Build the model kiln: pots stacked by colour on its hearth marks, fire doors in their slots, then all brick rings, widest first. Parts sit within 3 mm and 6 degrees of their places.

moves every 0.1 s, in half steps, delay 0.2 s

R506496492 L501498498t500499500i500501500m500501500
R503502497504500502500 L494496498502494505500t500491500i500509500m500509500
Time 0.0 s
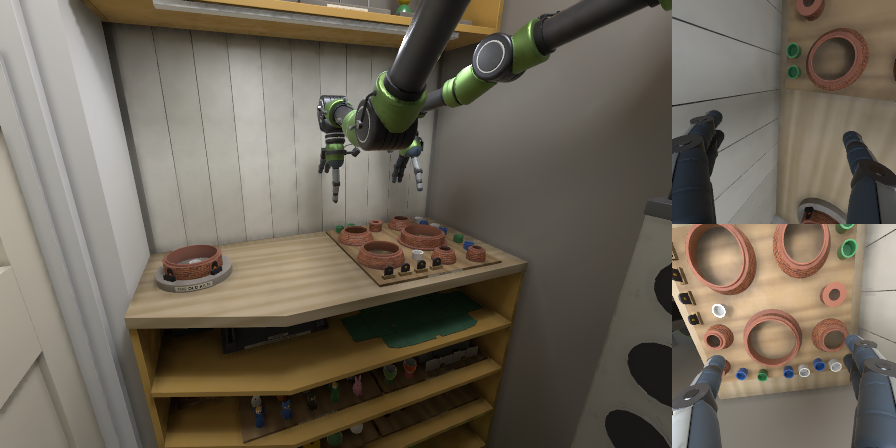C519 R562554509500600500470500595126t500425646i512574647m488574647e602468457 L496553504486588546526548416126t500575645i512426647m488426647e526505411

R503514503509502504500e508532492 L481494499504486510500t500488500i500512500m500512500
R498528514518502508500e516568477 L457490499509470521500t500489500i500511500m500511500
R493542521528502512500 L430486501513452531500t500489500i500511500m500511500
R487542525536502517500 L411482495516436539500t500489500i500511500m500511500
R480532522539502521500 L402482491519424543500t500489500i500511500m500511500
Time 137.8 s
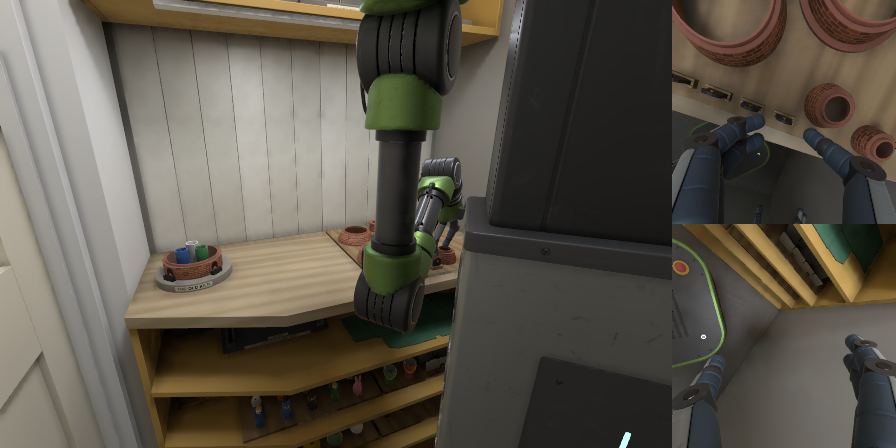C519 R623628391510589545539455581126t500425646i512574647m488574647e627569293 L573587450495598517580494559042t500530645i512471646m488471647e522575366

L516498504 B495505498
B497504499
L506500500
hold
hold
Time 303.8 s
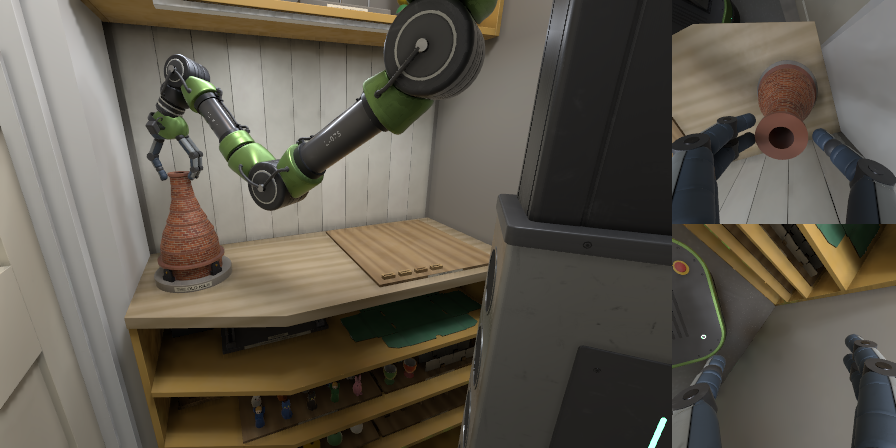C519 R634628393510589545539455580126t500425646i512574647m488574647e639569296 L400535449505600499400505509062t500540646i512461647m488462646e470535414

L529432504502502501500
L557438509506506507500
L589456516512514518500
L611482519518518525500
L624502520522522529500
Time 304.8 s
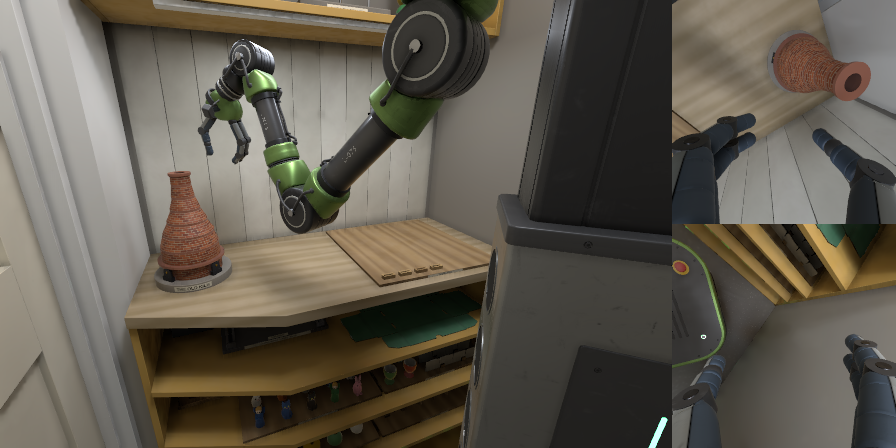C519 R635628393510589545539455580126t500425646i512574647m488574647e639569296 L434525456480596521407475526062t500540646i512461647m488462646e490553414

L568510509510510508500
L541504506
L519502501
hold
hold
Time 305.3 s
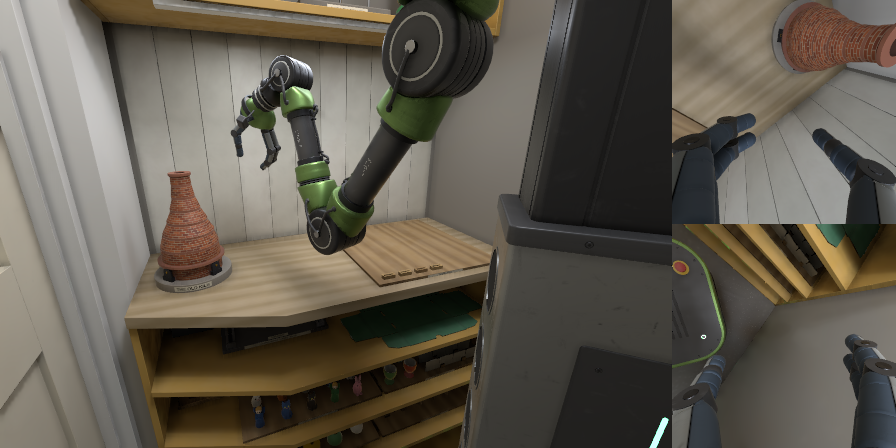C519 R635628393510589545539455580126t500425646i512574647m488574647e639569296 L447527458475592529411466530062t500540646i512461647m488462646e501560411

hold
hold
hold
hold
hold
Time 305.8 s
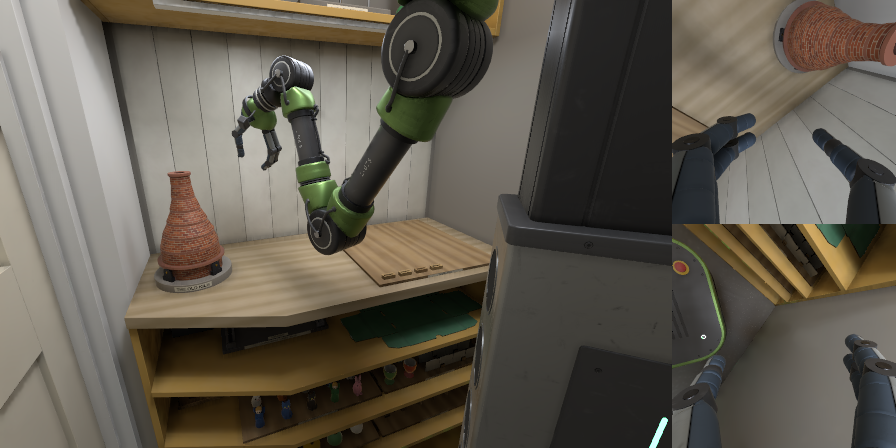C519 R634628393510589545539455580126t500425646i512574647m488574647e639569296 L447527458475592529411466531062t500540646i512461647m488462646e501560411

hold
hold
hold
hold
hold
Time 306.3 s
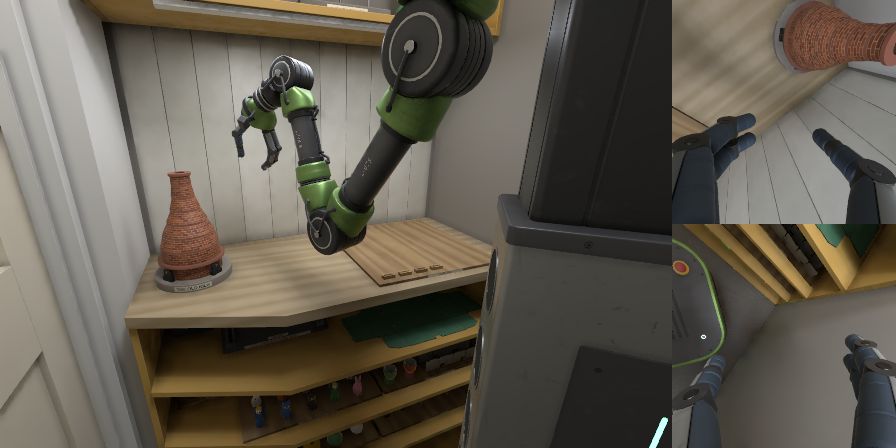C519 R634628393510589545539455580126t500425646i512574647m488574647e639569296 L447527458475592529411466531062t500540646i512461647m488462646e501560411

done
